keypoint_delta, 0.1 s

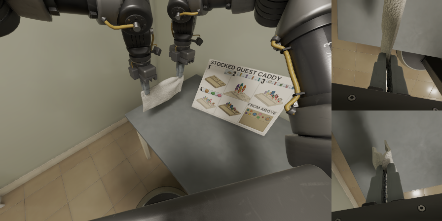R 67 301 501, 0 100 -1, 63 -1 -77, 4. L -82 302 375, 0 100 0, 63 0 -78, 4. Base. Head -11 49. Camera 555, 0 75 66, 100 0 0

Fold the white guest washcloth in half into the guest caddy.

R500500501505501497499501504 L499501500498499503503499496 B500500500
